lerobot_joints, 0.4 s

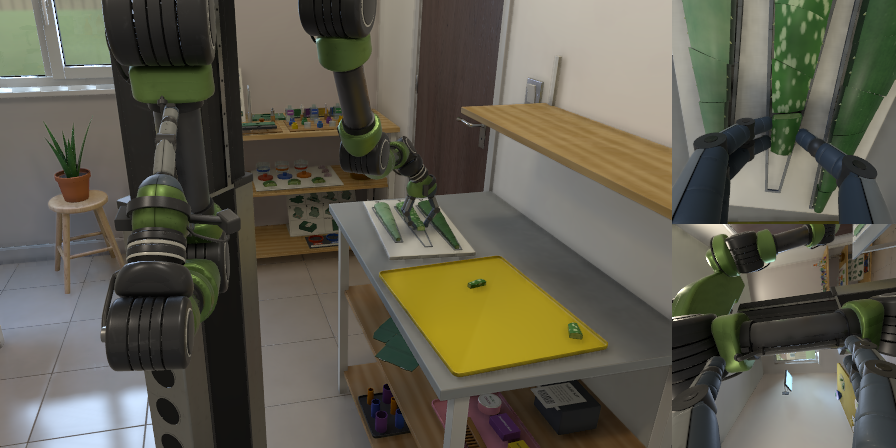R joints 54 -16 127 -2 111 1, 117 -262 1303, -57 81 14, -12 9 -99, 126, tips 0 -75 146, 12 74 147, -12 74 147. L joints 99 23 58 38 -64 109, 59 773 840, 0 0 -100, 77 64 0, 24, tips 0 21 145, 12 -20 146, -12 -20 146. Torso joints 742. Base. Camera 638 -775 1530, -45 80 -39, 87 49 0
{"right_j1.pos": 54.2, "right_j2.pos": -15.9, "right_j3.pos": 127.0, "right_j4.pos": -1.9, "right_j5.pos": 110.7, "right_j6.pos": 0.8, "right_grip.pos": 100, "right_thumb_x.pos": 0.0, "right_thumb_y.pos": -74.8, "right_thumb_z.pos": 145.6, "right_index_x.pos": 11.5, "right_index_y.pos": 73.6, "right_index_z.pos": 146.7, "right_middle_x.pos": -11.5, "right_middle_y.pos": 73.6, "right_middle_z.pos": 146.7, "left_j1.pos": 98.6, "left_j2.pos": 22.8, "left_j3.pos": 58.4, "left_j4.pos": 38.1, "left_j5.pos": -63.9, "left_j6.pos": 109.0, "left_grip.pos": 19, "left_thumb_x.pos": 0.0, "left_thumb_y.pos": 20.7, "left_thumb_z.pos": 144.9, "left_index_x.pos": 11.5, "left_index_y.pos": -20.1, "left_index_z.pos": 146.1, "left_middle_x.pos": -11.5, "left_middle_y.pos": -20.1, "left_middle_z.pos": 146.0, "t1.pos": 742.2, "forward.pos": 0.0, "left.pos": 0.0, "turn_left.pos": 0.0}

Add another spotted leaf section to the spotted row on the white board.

{"right_j1.pos": 54.3, "right_j2.pos": -15.9, "right_j3.pos": 126.9, "right_j4.pos": -1.9, "right_j5.pos": 110.7, "right_j6.pos": 0.8, "right_grip.pos": 100, "right_thumb_x.pos": 0.0, "right_thumb_y.pos": -74.8, "right_thumb_z.pos": 145.6, "right_index_x.pos": 11.5, "right_index_y.pos": 73.6, "right_index_z.pos": 146.8, "right_middle_x.pos": -11.5, "right_middle_y.pos": 73.6, "right_middle_z.pos": 146.8, "left_j1.pos": 98.8, "left_j2.pos": 23.9, "left_j3.pos": 55.0, "left_j4.pos": 39.0, "left_j5.pos": -62.2, "left_j6.pos": 107.1, "left_grip.pos": 18, "left_thumb_x.pos": 0.0, "left_thumb_y.pos": 20.7, "left_thumb_z.pos": 144.9, "left_index_x.pos": 11.5, "left_index_y.pos": -20.1, "left_index_z.pos": 146.1, "left_middle_x.pos": -11.5, "left_middle_y.pos": -20.1, "left_middle_z.pos": 146.0, "t1.pos": 742.2, "forward.pos": 0.0, "left.pos": 0.0, "turn_left.pos": 0.0}
